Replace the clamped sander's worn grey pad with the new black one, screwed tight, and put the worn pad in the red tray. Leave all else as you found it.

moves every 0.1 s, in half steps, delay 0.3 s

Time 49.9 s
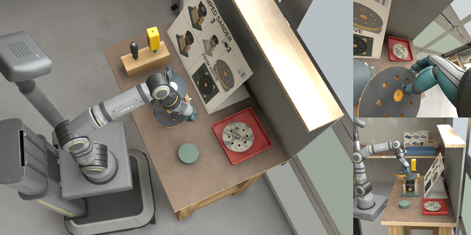C571 R511837373485599507591516461036t513513605i518561605m503563605e426808343

R513544570502500502500
R509530538
hold
hold
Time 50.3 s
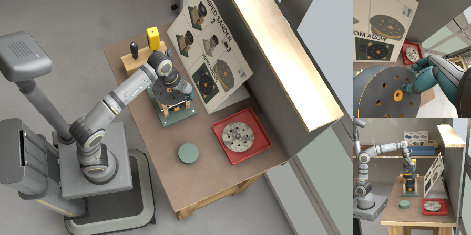C571 R512843394483598507591518462036t513513605i518561605m503563605e439808346

hold
R500498498502500502500
hold
R502500498
R506502498500504498500
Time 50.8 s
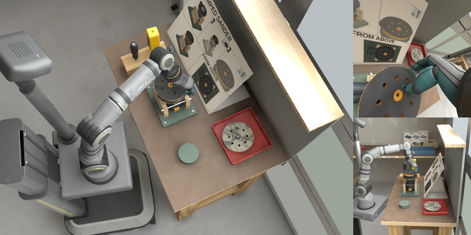C571 R513847399483598507590519462036t513513605i518561605m503563605e442809347

R506504498
R504506498
R502508498
R502508498
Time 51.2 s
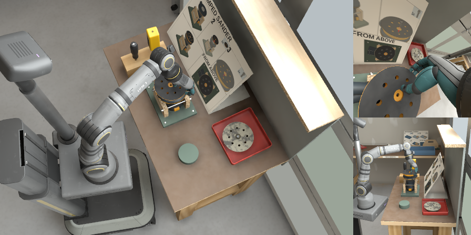C571 R513847399482598508590519461036t513513605i518561605m503563605e442809347

R502510498
R500508498
R500508498
hold
